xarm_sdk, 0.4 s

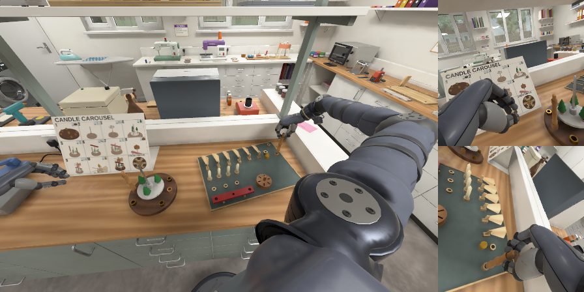R 338 -698 151, 0 0 -100, 89 46 0, 10, tips 15 36 124, 24 63 125, 6 59 125, -10 40 59, -21 40 54. L 685 152 212, -9 -62 -78, -69 60 -40, 5, tips 15 -37 125, 21 -57 126, 4 -57 126, -12 -57 122, -28 -60 109. Base. Head -41 43. Camera 112 -55 637, 55 -48 -68, -66 -75 0
right.set_servo_cartesian([337.9, -698.0, 151.5, -179.9, 0.1, 117.4])
right.set_gripper_position(88)
right.move_thumb(15.3, 35.9, 124.1)
right.move_index(23.6, 62.8, 125.2)
right.move_middle(5.9, 59.0, 124.7)
right.move_ring(-9.6, 39.9, 59.1)
right.move_little(-21.2, 39.9, 53.7)
left.set_servo_cartesian([684.8, 152.1, 211.7, -152.6, -29.0, -145.4])
left.set_gripper_position(42)
left.move_thumb(15.0, -37.1, 124.5)
left.move_index(21.0, -56.6, 125.5)
left.move_middle(4.1, -57.0, 125.6)
left.move_ring(-12.5, -57.5, 121.9)
left.move_little(-27.8, -59.8, 109.3)
base.move(0.0, 0.0, 0.0)
head.move(-41.4, 43.0)

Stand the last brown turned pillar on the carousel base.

right.set_servo_cartesian([337.6, -698.4, 168.6, -179.9, 0.1, 117.4])
right.set_gripper_position(0)
right.move_thumb(17.1, 52.2, 118.1)
right.move_index(22.0, 53.6, 122.2)
right.move_middle(5.7, 52.9, 122.1)
right.move_ring(-9.6, 40.9, 57.5)
right.move_little(-21.3, 41.3, 51.7)
left.set_servo_cartesian([684.8, 152.5, 211.6, -152.6, -29.0, -145.4])
left.set_gripper_position(46)
left.move_thumb(14.7, -36.3, 125.1)
left.move_index(21.0, -56.8, 125.6)
left.move_middle(4.1, -57.1, 125.6)
left.move_ring(-12.5, -57.4, 121.9)
left.move_little(-27.8, -59.0, 109.3)
head.move(-41.3, 43.0)
